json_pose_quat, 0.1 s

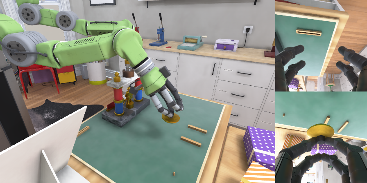R 743 -307 147, 59 -18 -79, 28 96 0, 12, tips 18 -14 146, 18 14 146, -18 5 143, -18 -6 143. L 669 151 113, 38 -20 -90, 48 88 0, 68, tips 18 42 146, 18 -42 146, -18 -42 147, -18 42 146. Base. Camera 621 -734 424, 1 90 -45, 100 -2 -1
{"right": {"position": [0.743, -0.307, 0.147], "rotation": [0.323, 0.135, 0.935, -0.047], "gripper": 0.012, "thumb": [0.018, -0.014, 0.146], "index": [0.018, 0.014, 0.146], "middle": [-0.018, 0.005, 0.143], "ring": [-0.018, -0.006, 0.143]}, "left": {"position": [0.669, 0.151, 0.113], "rotation": [0.216, 0.240, 0.945, -0.053], "gripper": 0.068, "thumb": [0.018, 0.042, 0.146], "index": [0.018, -0.042, 0.146], "middle": [-0.018, -0.042, 0.147], "ring": [-0.018, 0.042, 0.146]}, "base": [0.000, 0.000, 0.000]}

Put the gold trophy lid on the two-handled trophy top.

{"right": {"position": [0.744, -0.306, 0.208], "rotation": [0.323, 0.133, 0.936, -0.047], "gripper": 0.001, "thumb": [0.018, 0.003, 0.139], "index": [0.018, -0.008, 0.136], "middle": [-0.018, -0.007, 0.137], "ring": [-0.018, 0.007, 0.136]}, "left": {"rotation": [0.215, 0.240, 0.945, -0.053], "ring": [-0.018, 0.042, 0.147]}}
